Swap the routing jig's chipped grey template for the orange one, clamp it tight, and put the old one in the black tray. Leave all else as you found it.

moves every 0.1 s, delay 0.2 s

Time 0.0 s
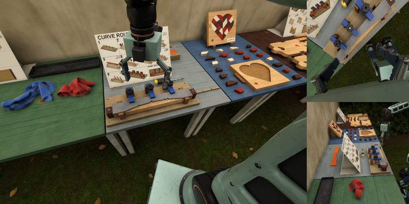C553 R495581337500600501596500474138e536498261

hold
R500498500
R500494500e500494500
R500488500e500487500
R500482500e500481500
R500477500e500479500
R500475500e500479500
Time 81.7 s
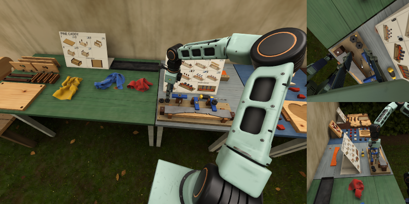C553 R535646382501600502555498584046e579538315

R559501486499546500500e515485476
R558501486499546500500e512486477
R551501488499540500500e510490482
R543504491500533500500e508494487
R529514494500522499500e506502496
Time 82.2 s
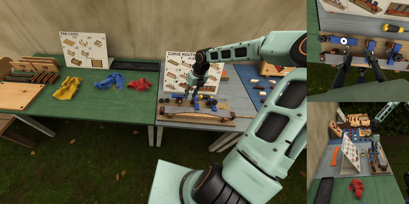C553 R567646374501600501599499515046e587530302

R515522496500512499500
R505521499
R501515500500501500500
R500511500
R500509500
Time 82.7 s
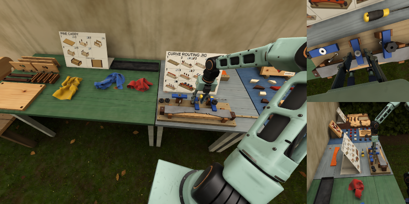C553 R575654372501600501600499492046e590532302

R500506500
hold
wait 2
R499499500
R499498500
hold
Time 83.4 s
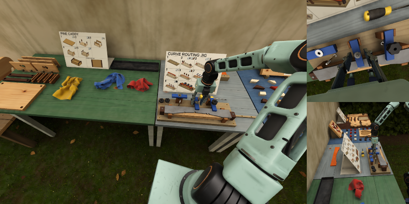C553 R575657372501600501600499491046e590534304

hold
hold
R500500500500500500468
hold
hold
hold
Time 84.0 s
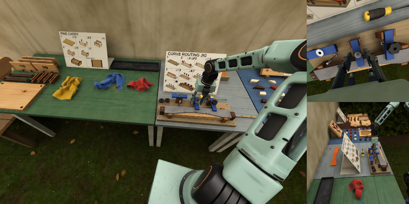C553 R575657372501600501600499492045e590534304

hold
hold
hold
hold
hold
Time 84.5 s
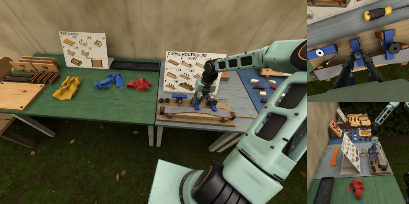C553 R575657372501600501600499491025e590534304

hold
R500492500
R500485500
R500480500
R500480500500501500500
R500483501499507500500
R500487504499515500500
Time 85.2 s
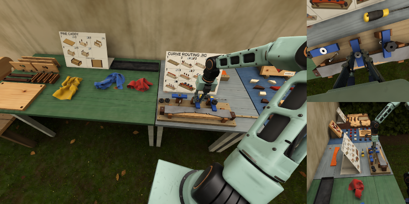C553 R575650372501600501600499491025e588530301

R501494507500527500500e493497503
R502499509500538500500e491498506
R502500511500544500500e487498509
R501500511500547500500e485498510
R501499511501548499500e485499509
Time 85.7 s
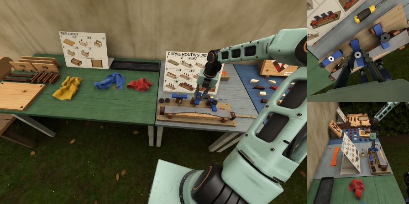C553 R575646376501600500584499446025e583528303

R501500511501547499500e485500509
R501501510500544500500
R502503509500539500500
R501510506500527500500
R500516503501514500500
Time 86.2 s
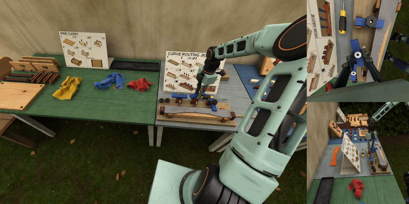C553 R576645382501600500512500401025e576528309

R500515501501506500500
R500510500
R500508500
R500508500
hold
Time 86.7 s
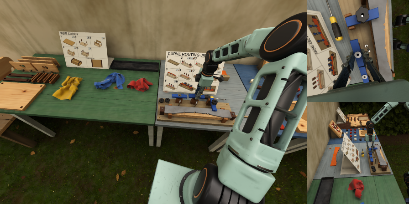C553 R576652383501600501492501400025e575531311

hold
hold
R501501500500501500515
hold
R500501500500500500500
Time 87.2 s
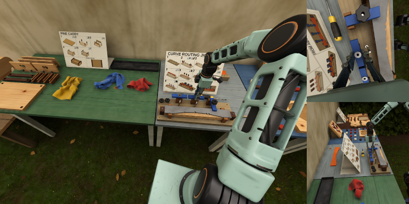C553 R576654383501600501491501400027e575532312

hold
hold
hold
R500492500500500500506
R501483500500501500500
R505476498500506500500
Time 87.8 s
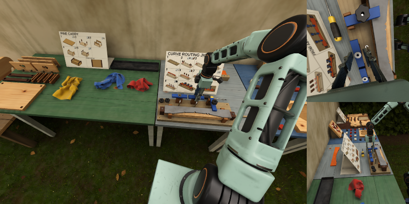C553 R576654383501600501491501400040e575531312

R510476495500513500500
R519484491500524500500e503490489
R527495486499535501500
R534500483499544501500
R537500483500548500500
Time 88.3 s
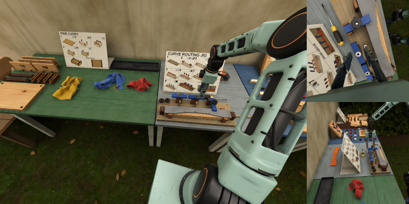C553 R582643380501600501464501407046e575526306

R534499484500545499500
R530501485500538500500
R521505490500527500500
R513510494500516500500e505504501
R505513497500508499500e505505503
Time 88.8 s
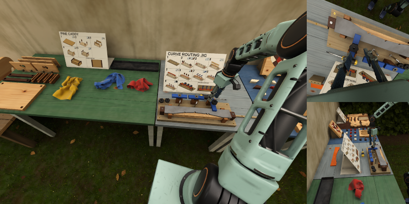C553 R600644371500600501408501461046e576524304

R502514499
R500514500
R500512500
R500507500
hold
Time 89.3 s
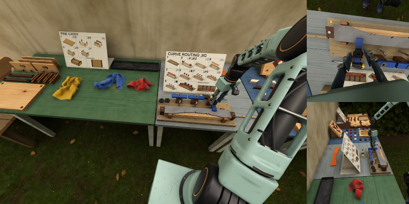C553 R603650370501600501404501471046e577526305

hold
hold
R500500500500493500478
R500500500500484500500
R500500500500467500500
